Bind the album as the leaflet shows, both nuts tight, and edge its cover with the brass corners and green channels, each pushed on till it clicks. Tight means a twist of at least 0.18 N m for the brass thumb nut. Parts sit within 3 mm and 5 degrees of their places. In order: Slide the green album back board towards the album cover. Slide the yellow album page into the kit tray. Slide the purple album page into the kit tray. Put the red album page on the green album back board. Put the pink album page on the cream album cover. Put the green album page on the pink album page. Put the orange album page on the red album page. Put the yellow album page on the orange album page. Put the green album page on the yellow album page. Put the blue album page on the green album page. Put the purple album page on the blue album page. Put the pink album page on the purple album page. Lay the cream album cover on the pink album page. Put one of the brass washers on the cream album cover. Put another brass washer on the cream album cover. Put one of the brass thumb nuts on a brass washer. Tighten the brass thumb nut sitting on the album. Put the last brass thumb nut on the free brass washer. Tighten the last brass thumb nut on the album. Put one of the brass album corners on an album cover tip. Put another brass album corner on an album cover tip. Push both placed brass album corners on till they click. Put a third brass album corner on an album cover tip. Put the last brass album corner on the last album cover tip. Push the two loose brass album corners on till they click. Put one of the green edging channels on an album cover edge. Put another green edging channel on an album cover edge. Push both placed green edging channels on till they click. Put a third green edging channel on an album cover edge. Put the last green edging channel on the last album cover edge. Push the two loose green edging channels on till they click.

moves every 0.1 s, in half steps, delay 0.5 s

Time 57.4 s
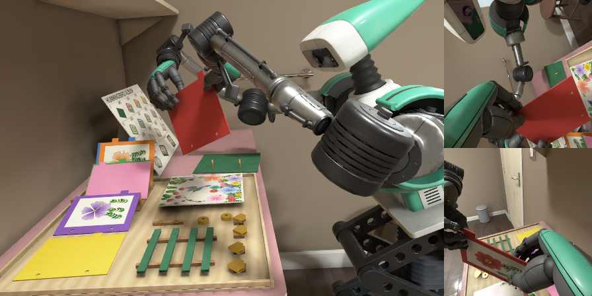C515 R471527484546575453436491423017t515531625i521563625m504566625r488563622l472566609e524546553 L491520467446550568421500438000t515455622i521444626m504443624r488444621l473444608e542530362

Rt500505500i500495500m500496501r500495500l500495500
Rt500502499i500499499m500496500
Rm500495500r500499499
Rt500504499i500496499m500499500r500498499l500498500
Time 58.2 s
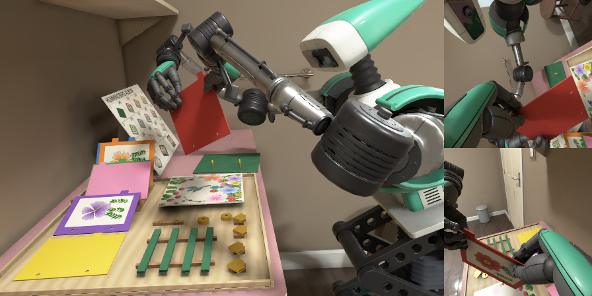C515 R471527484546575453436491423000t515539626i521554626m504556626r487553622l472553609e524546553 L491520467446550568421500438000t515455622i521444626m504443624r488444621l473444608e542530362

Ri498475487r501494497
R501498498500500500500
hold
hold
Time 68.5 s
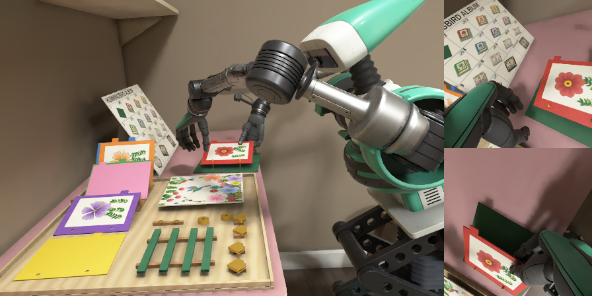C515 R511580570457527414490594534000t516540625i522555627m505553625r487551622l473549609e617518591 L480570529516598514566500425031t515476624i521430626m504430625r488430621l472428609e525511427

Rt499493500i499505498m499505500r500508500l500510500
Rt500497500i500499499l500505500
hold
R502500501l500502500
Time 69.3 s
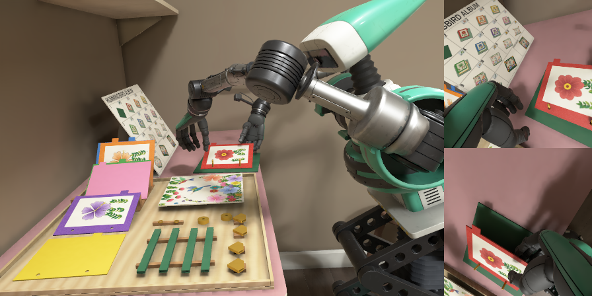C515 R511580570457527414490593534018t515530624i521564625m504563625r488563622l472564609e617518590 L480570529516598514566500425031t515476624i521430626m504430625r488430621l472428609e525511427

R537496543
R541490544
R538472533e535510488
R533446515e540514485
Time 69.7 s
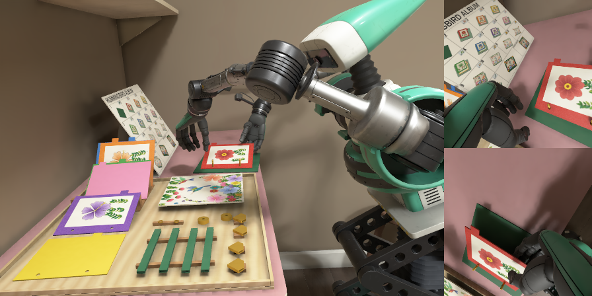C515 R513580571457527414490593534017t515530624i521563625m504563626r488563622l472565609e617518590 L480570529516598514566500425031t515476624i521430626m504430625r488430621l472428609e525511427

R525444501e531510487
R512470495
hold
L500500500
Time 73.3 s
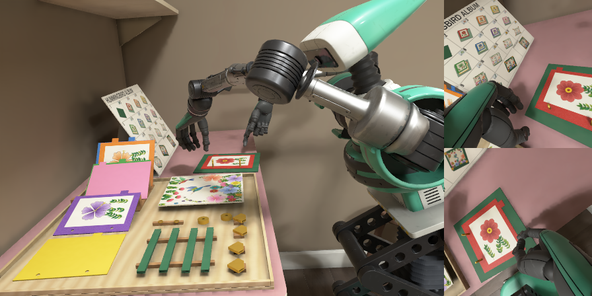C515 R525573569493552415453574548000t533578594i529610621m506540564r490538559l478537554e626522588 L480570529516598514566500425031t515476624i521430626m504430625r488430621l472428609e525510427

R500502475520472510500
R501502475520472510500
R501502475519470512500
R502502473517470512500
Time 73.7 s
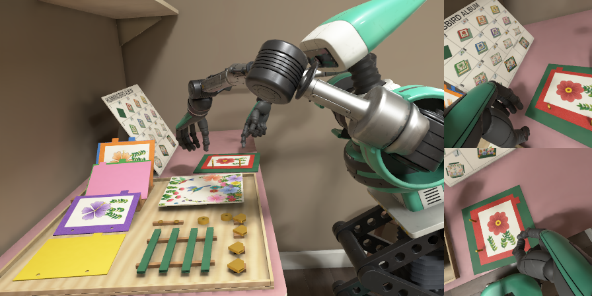C515 R526574564506563423437562546000t533578594i529610621m506540564r490538559l478537554e625523589 L480570529516598514566500425031t515476624i521430626m504430625r488430621l472428609e525510427

R500502473517472512500
R502504473520472510500
R502504473520472510500
R502502473519472512500
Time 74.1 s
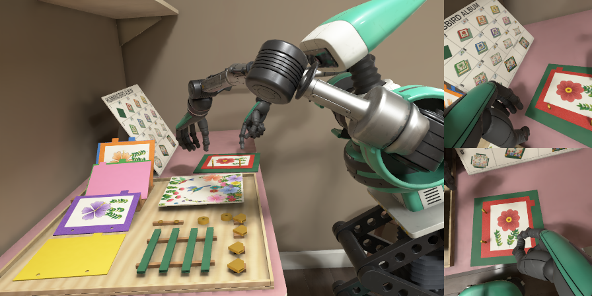C515 R526575560515573434425552541000t533578594i529610621m506540564r490538559l478537554e624523589 L480570529516598514566500425031t515476624i521430626m504430625r488430621l472428609e525510427

R502502473519470512500
R502504473520470510500e489512509
R502504473518472510500
R502502473517472512500
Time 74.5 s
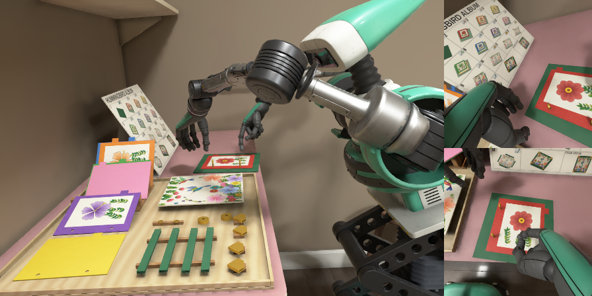C515 R527576554522584451412539528000t533578594i529610621m506540564r490538559l478537554e622524591 L480570529516598514566500425031t515476624i521430626m504430625r488430621l472428609e525510427

R503502478516474509500
R502502486511482506500
R500500494
hold
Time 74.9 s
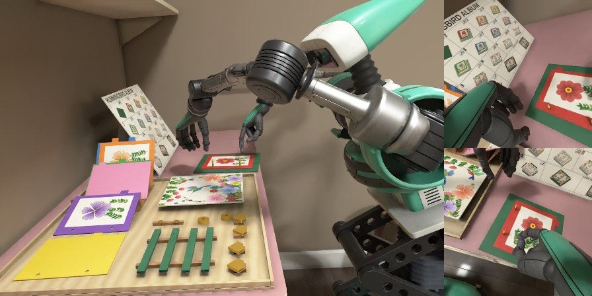C515 R527577549523592469405528513000t533578594i529610621m506540564r490538559l478537554e619526592 L480570529516598514566500425031t515476624i521430626m504430625r488430621l472428609e525510427

hold
hold
L525500500
L549500499
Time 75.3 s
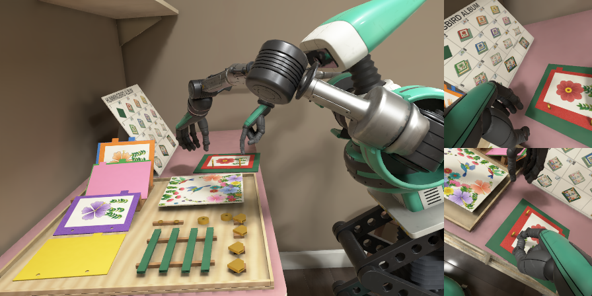C515 R527578546522595480403523503000t533578594i529610621m506540564r490538559l478537554e617527593 L480570529516598514566500425031t515476624i521430626m504430625r488430621l472428609e525510427

L559498498
L557498499
L534500500
L511500499
hold
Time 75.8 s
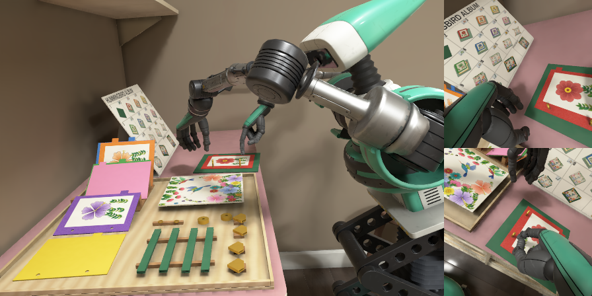C515 R527578546522595479403523503000t533578594i529610621m506540564r490538559l478537554e617527593 L482570529516598514566500425031t515476624i521430626m504430625r488430621l472428609e526509427

R500500500
hold
B505497500
L502500501 B513492500
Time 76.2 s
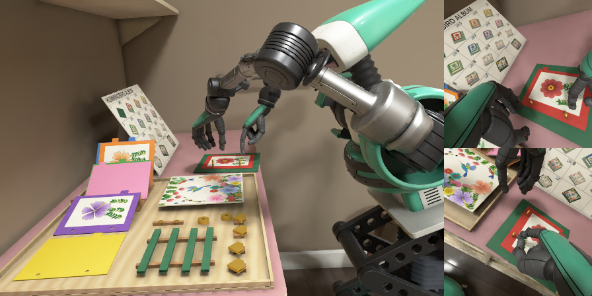C515 R527577546522595479403523503000t533578594i529610621m506540564r490538559l478537554e617527593 L492570529515598514566501425031t515476624i521430626m504430625r488430621l472428609e529503424

B521488500
B527484501
B531481501
B532481501
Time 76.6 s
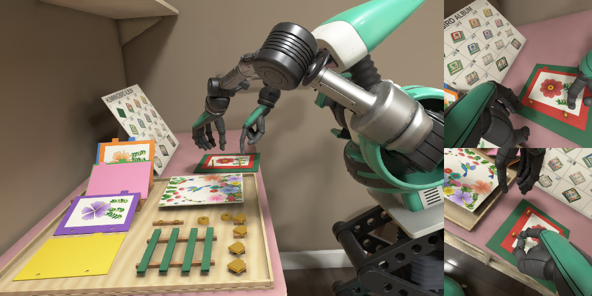C515 R527578546522595479403523503000t533578594i529610621m506540564r490538559l478537554e617527593 L492570529515598514566500425031t515476624i521430626m504430625r488430621l472428609e529503424

B530482500
B526484500
B520488501
B511494501
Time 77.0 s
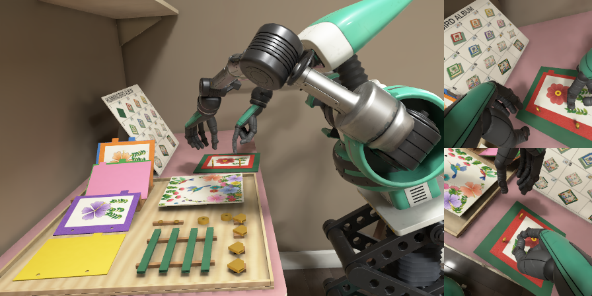C515 R517578552522595480403523503000t533578594i529610621m506540564r490538559l478537554e606527600 L483570534515598514566500425031t515476624i521430626m504430625r488430621l472428609e518503432

hold
hold
hold
hold
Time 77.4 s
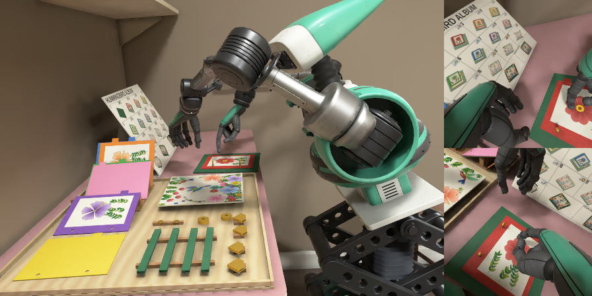C515 R505578560522595479403523503000t533578594i529610621m506540564r490538559l478537554e595527607 L470571542516598514566500425031t515476624i521430626m504430625r488430621l472428609e507503438

hold
hold
hold
hold
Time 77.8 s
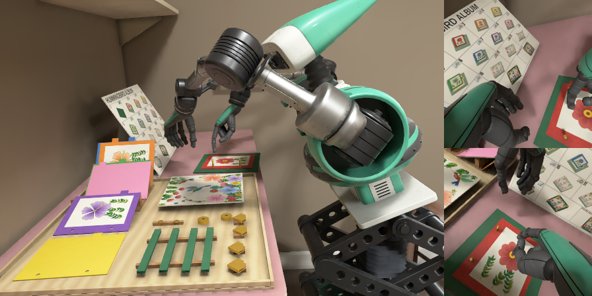C515 R504577560522595480403523502000t533578594i529610621m506540564r490538559l478537554e594527608 L469570542515598514566500425031t515476624i521430626m504430625r488430621l472428609e506503439

hold
hold
Lt500501500i500498500m500501500
Lt500508502i499489502m501508496r500505498l500501500
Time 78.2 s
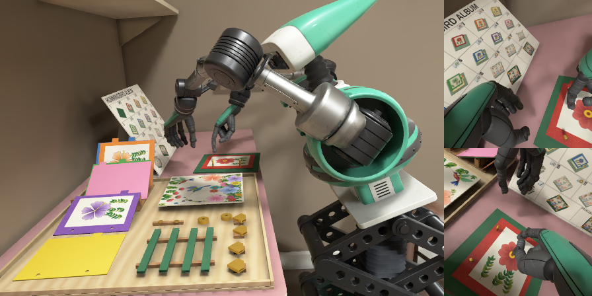C515 R503578561522595479403523502000t533578594i529610621m506540564r490538559l478537554e594527608 L469570543515598514566500425031t515476624i521430626m504430625r488430621l472428609e506503439

Lt500521502i497476501m501524477r501521485l503514495
Lt500530499i495470498m502524462r502528468l506530480
Lt500527497i495476496m500515461r502523454l506531462
Li498486497m500505476r501509461l502519460
Li498495498m501501488r501502481l502504472
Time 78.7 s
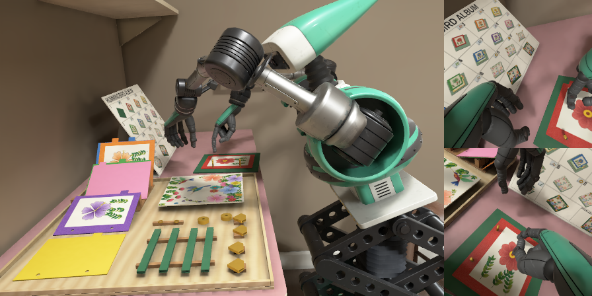C515 R504578561522595479403523502000t533578594i529610621m506540564r490538559l478537554e594527608 L469570543515598514566500425034t515478625i521427627m504432624r488431621l472428609e506503439

Lm501501494
Lm501500496r500500498
Lr500499497l500500498
L487482489503494499500t500495501i500505500m500500499l500499499e495504488
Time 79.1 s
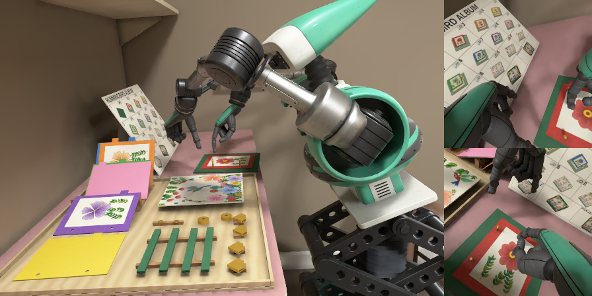C515 R504578561522595479403523502000t533578594i529610621m506540564r490538559l478537554e594527608 L469570543515598514566500425069t515510624i516395624m505456581r490461574l478462573e506503439

L458454472504482499500t500490501i500511500e496502472
L438434457505474497500t500488501i500510500e502494467
L430430451508470496500t500489499i500506498e505490470
L426436449508468496500t500489493i500507490e499500470
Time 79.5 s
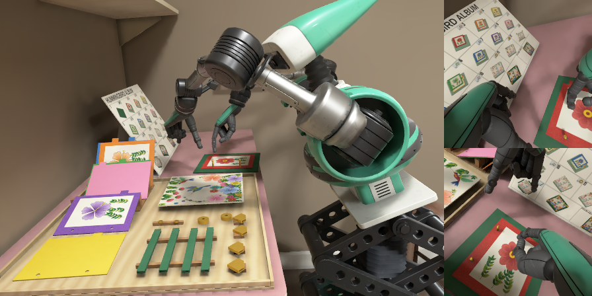C515 R504578561522595479403523502000t533578594i529610621m506540564r490538559l478537554e594527608 L469570543515598514566500425070t515512623i515398625m506456575r490460568l479461561e506503439

L420448448508466496500t500488486i500512483e496508474
L416464446508464496500t501489484i501511484e497506484
L415482444508464496500t501491488i501510491e499504489
L417498444507464498500t501489494i501509497e498504493
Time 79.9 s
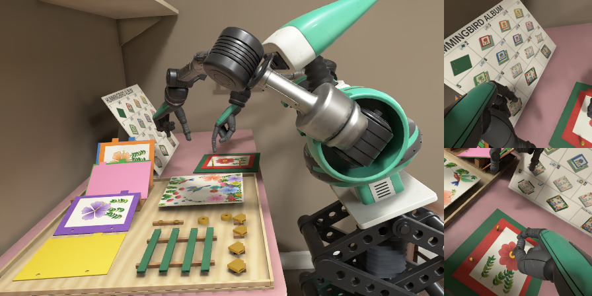C515 R504577561522595480403523502000t533578594i529610621m506540564r490538559l478537554e594527608 L457558535514597521578502438051t515499624i515410625m506457575r490460567l479461560e506503432

L417514444509464499500t500496498i500502499m500500499r500500499l500500499e488518492
L417530444509464497500t501489497i502509496m500500497r500500497l500500498e482530492
L417546443508464496500t500498500i500502500m499500500r500500499l500501500
L419550445507464498500i500502501m500500501r500500501
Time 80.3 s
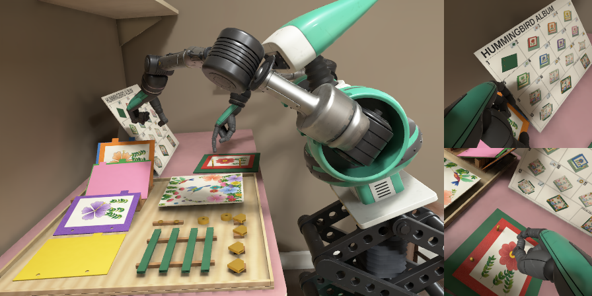C515 R504578561522595479403523502000t533578594i529610621m506540564r490538559l478537554e594527608 L439550524511595530592502460029t516485608i516424608m506457575r490460567l479461560e505504429

L422554448507466498500t500501501l500500501e478546504
L441542462507474498500t501495499i501506499m500500499r500500499l500499499
L471522480503486499500t501499500i500500501m500500501r499500500l500499500
L493500496i500499500m500500501
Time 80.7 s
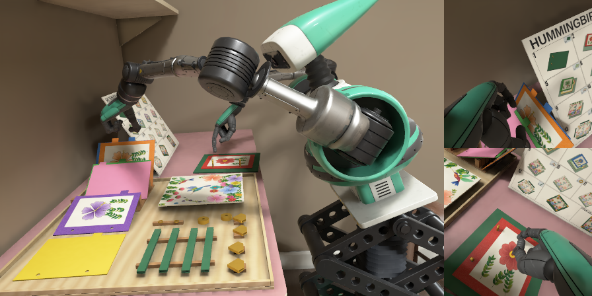C515 R504578561522595479403523502000t533578594i529610621m506540564r490538559l478537554e594526608 L421556513504593538599501486015t517474605i518433605m506457573r490460565l479461559e502509427

Lm500500501r500500501l501500501
hold
hold
L495522528503500499500
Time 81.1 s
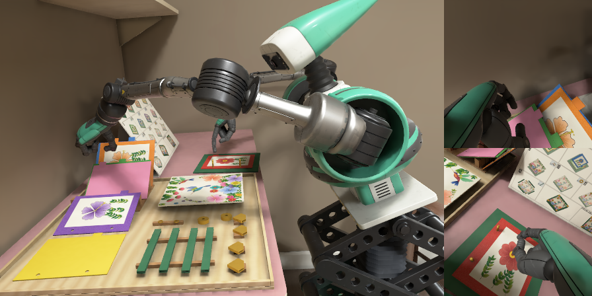C515 R503578561522595480403523502000t533578594i529610621m506540564r490538559l478537554e594527607 L408565505499591542600499504012t517473606i518434607m506457573r490460565l478461559e499517428

L492542552
L493550555503502499500
L494542538
L498530520
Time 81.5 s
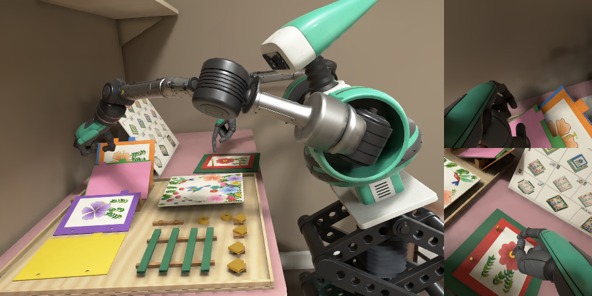C515 R504578561522595479403523502000t533578594i529610621m506540564r490538559l478537554e594527608 L408565505498591541600500504016t517475606i517431607m506457575r490460566l479460560e499517429

L501518509
L501508503
hold
hold
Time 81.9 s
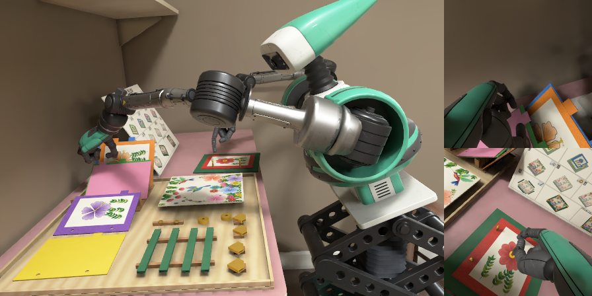C515 R503578561522595479403523502000t533578594i529610621m506540564r490538559l478537554e594527608 L407573514500590543600498504016t517475606i517431607m506457575r490460566l479460560e497522436

hold
Lt500495500i500504500
hold
Li500504500
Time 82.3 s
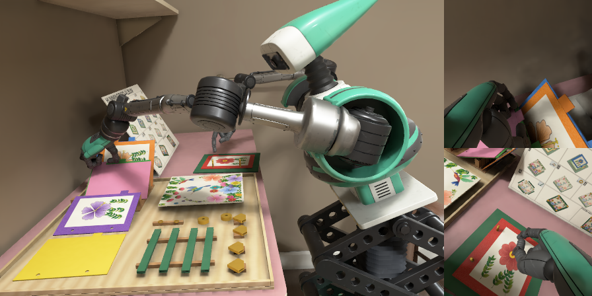C515 R504578561522595479403523502000t533578594i529610621m506540564r490538559l478537554e594527608 L407576516500590543600499504016t517475606i517431607m506457575r490460566l479460560e496525438

Lt500498500i500505500
hold
Lt500498500i500505500
Lt500498500i500505500
Lt500497500i500505500
Lt500497500i500505500
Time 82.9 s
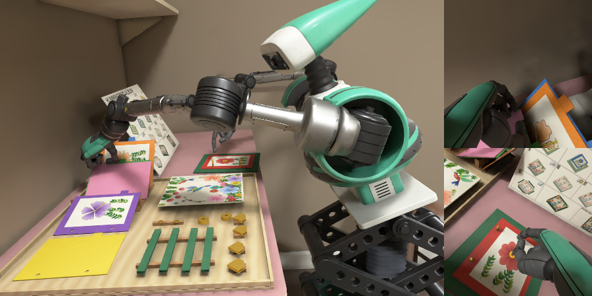C515 R504578561522595479403523502000t533578594i529610621m506540564r490538559l478537554e594527608 L407576516500590543600499504009t517470606i518435607m506457574r490460566l479460560e496525438

Lt500497500i500505500
Lt500497500i501505500
Lt500497500i501505500
Lt500497500
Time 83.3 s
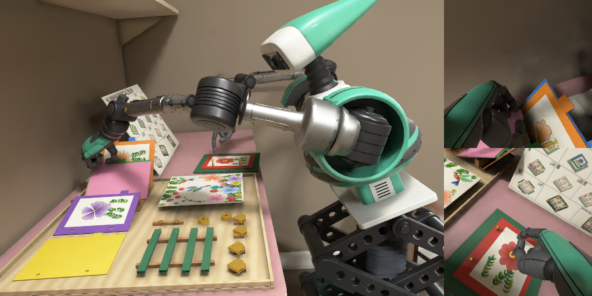C515 R504578561522595479403523502000t533578594i529610621m506540564r490538559l478537554e594527608 L407576516500590543600499504004t517468606i518441608m506457574r490460566l479460560e496525438

Lt500497500
Lt500496500
Lt500496500
Lt500495499
